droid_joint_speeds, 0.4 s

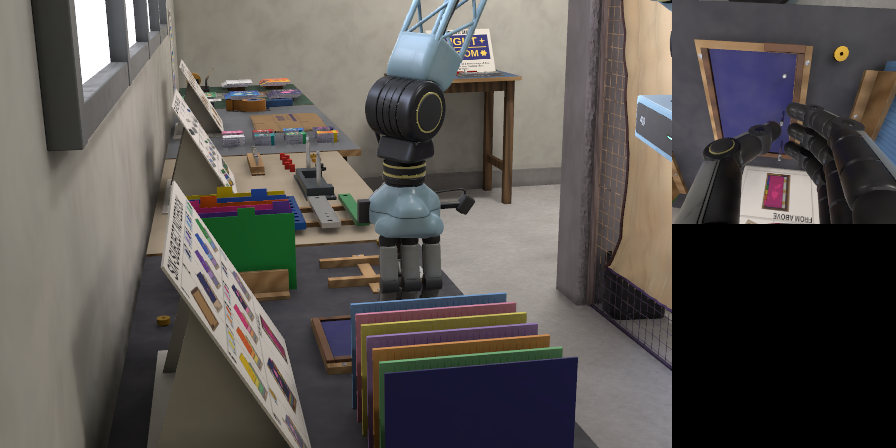R joints -31 47 9 102 -18 34 -53, 600 391 94, 2 -6 -100, -26 96 -6, 8, tips 0 -16 175, 30 11 177, 0 15 178, -30 11 177. Torso joints 588. Camera 561 1594 526, 11 -96 -26, -99 -10 -2

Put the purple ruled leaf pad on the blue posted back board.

[-0.10, -0.13, 0.14, -0.18, 0.12, 0.27, 0.08, 0.95, 0.000, 0.000, 0.000, 0.000, 0.003, 0.001, 0.000, 0.000, 0.000, 0.000, 0.003, 0.001, 0.000]
